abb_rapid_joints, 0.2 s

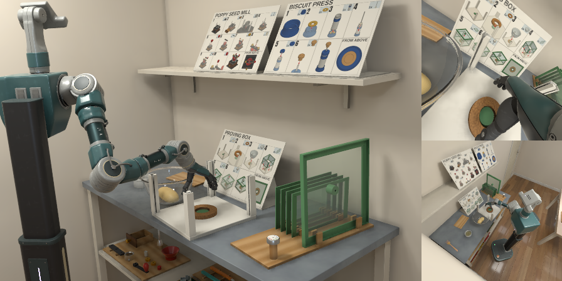R joints -38 17 50 114 32 -61 20, 214 -526 106, 4 9 -100, 64 -77 -4, 96, tips 15 -20 119, 21 115 120, 4 115 121, -12 115 117, -28 106 101. Torso joints 908. Base. Camera -1455 -797 710, 97 12 -23, 11 -99 -5
MoveAbsJ [-38.5,17.0,50.1,113.6,32.3,-61.0,19.7], vmax, fine, tool0;
g_MoveTo 96.0;
Set_thumb [14.8,-20.1,118.8];
Set_index [21.4,114.5,119.7];
Set_middle [4.4,114.8,121.1];
Set_ring [-12.1,115.0,116.9];
Set_little [-27.9,105.9,101.2];
Set_torso [908.2];
Set_base [0.0,0.0,0.0];

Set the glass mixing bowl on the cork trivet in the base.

MoveAbsJ [-34.9,21.7,50.6,115.9,39.3,-70.7,24.7], vmax, fine, tool0;
Set_thumb [15.0,-15.5,121.3];
Set_index [21.3,101.5,125.0];
Set_middle [4.4,101.4,125.4];
Set_ring [-12.1,102.7,121.3];
Set_little [-28.0,97.4,106.3];
Set_base [0.0,0.1,0.0];
